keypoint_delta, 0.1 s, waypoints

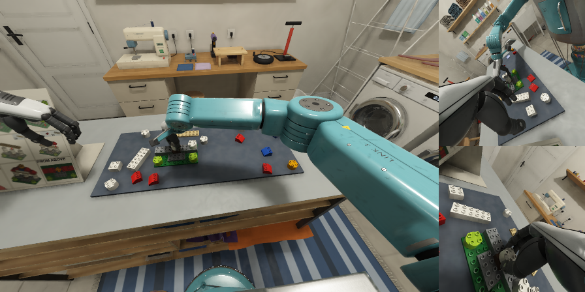R -167 399 378, 0 100 1, -59 -1 81, 24, tips 15 28 124, 24 66 125, 6 67 125. L -427 275 277, 0 100 0, -96 0 -29, 42, tips 15 -18 124, 24 -75 125, 6 -75 125. Base. Head -7 47. Camera 1316, 0 73 68, 100 0 0

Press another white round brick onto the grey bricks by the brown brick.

R502501499492500511508500489t503523492i498488496m500489496 L501500500495500499503500501t500500500i500500500m500501500 B500499500 E501500
